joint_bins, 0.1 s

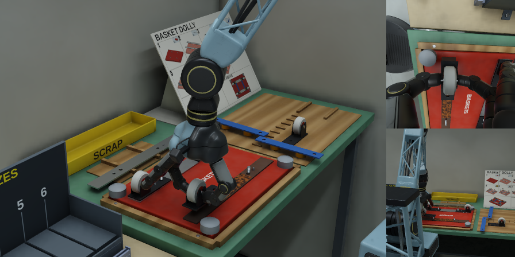R joints -1 26 18 125 -18 28 26, 572 144 68, 5 0 -100, 99 12 5, 24, tips 0 -28 157, 30 111 168, 0 19 159, -30 116 164. Torso joints 468. Base. Camera -116 961 695, 60 -69 -40, -76 -65 1

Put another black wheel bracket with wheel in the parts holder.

128 128 128 128 128 128 128 14 128 128 128 128 128 128 128 127 128 128 126 129 128 128 128 128
